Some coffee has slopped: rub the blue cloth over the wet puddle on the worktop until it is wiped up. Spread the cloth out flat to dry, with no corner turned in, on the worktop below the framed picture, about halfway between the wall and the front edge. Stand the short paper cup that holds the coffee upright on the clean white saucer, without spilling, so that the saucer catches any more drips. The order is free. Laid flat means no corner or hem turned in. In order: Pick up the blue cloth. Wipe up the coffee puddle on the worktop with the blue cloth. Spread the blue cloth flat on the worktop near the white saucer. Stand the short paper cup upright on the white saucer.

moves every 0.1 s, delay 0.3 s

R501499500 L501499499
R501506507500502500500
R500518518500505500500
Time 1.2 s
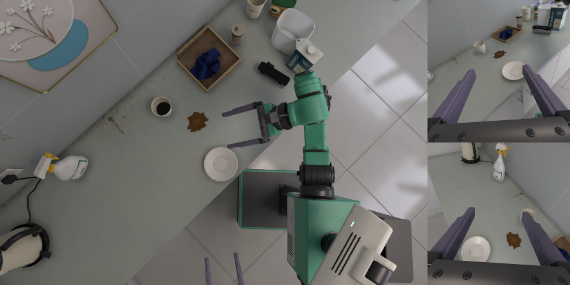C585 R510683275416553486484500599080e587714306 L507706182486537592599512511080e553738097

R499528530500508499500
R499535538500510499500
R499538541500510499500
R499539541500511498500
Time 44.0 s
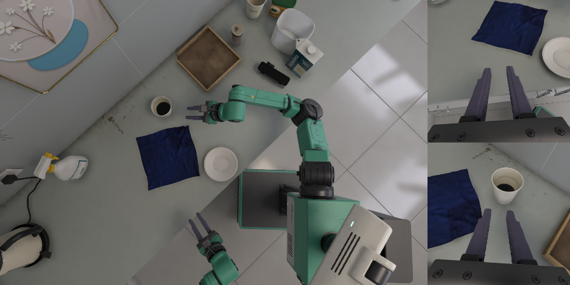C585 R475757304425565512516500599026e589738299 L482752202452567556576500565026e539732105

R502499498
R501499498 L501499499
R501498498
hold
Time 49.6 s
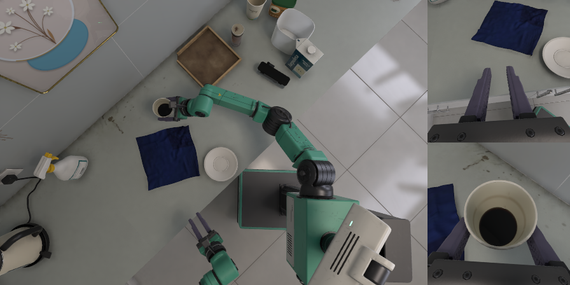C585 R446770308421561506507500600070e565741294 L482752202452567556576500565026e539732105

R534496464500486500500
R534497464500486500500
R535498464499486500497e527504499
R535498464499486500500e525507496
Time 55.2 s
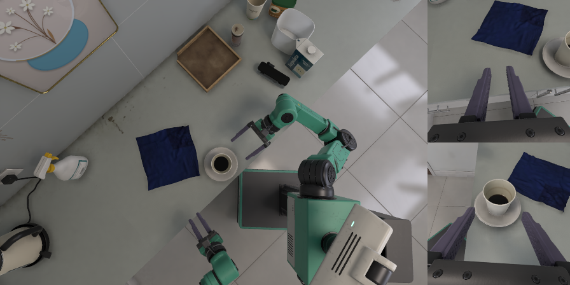C585 R527754266439562451438500578080e624748272 L482752202452567556576500565026e539732105

hold
hold
hold
hold
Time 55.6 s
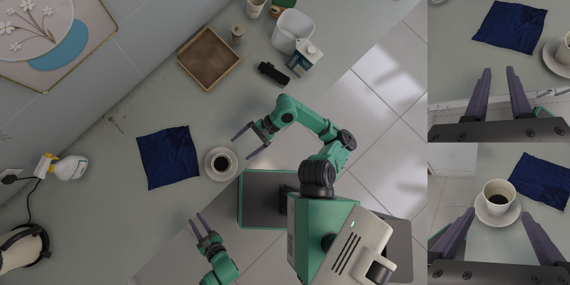C585 R527754266439562451438500578080e624748272 L482752202452567556576500565026e539732105

hold
hold
hold
hold
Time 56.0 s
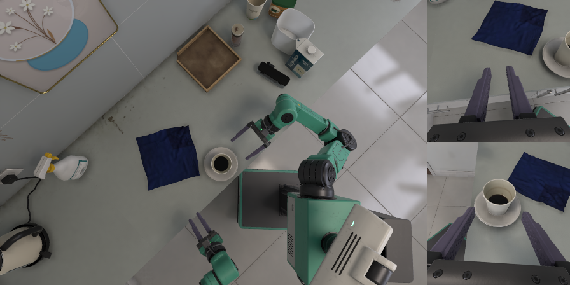C585 R527754266439562451438500578080e624748272 L482752202452567556576500565026e539732105

done
